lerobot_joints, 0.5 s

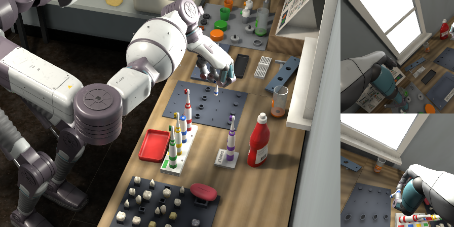R joints 117 4 -88 106 44 -102 99, 643 245 140, 2 0 -100, 100 -6 2, 0, tips 24 42 132, 27 70 135, 9 55 79. L joints 20 66 56 113 77 -97 3, 513 652 317, 0 0 -100, -100 0 0, 119, tips 21 13 152, 30 -130 154, 6 -130 154. Torso joints 290. Camera 1278 -933 1269, -41 60 -68, 83 55 -2
{"right_j1.pos": 117.1, "right_j2.pos": 3.9, "right_j3.pos": -88.3, "right_j4.pos": 105.6, "right_j5.pos": 44.1, "right_j6.pos": -101.6, "right_j7.pos": 99.5, "right_grip.pos": 0, "right_thumb_x.pos": 24.3, "right_thumb_y.pos": 42.3, "right_thumb_z.pos": 132.3, "right_index_x.pos": 27.2, "right_index_y.pos": 70.0, "right_index_z.pos": 135.2, "right_middle_x.pos": 8.5, "right_middle_y.pos": 55.3, "right_middle_z.pos": 79.0, "left_j1.pos": 20.4, "left_j2.pos": 65.6, "left_j3.pos": 56.0, "left_j4.pos": 113.3, "left_j5.pos": 77.0, "left_j6.pos": -96.6, "left_j7.pos": 2.7, "left_grip.pos": 100, "left_thumb_x.pos": 21.4, "left_thumb_y.pos": 13.5, "left_thumb_z.pos": 151.9, "left_index_x.pos": 29.9, "left_index_y.pos": -129.6, "left_index_z.pos": 153.6, "left_middle_x.pos": 5.7, "left_middle_y.pos": -130.1, "left_middle_z.pos": 154.5, "t1.pos": 289.6}

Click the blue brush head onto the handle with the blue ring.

{"right_j1.pos": 120.9, "right_j2.pos": 18.4, "right_j3.pos": -85.0, "right_j4.pos": 119.6, "right_j5.pos": 47.3, "right_j6.pos": -98.5, "right_j7.pos": 91.1, "right_grip.pos": 0, "right_thumb_x.pos": 25.1, "right_thumb_y.pos": 49.4, "right_thumb_z.pos": 129.2, "right_index_x.pos": 28.3, "right_index_y.pos": 62.8, "right_index_z.pos": 131.6, "right_middle_x.pos": 8.6, "right_middle_y.pos": 55.3, "right_middle_z.pos": 78.9, "left_j1.pos": 20.4, "left_j2.pos": 65.7, "left_j3.pos": 56.0, "left_j4.pos": 113.3, "left_j5.pos": 77.0, "left_j6.pos": -96.7, "left_j7.pos": 2.7, "left_grip.pos": 100, "left_thumb_x.pos": 21.4, "left_thumb_y.pos": 13.5, "left_thumb_z.pos": 151.9, "left_index_x.pos": 29.9, "left_index_y.pos": -129.6, "left_index_z.pos": 153.6, "left_middle_x.pos": 5.7, "left_middle_y.pos": -130.1, "left_middle_z.pos": 154.5, "t1.pos": 288.9}
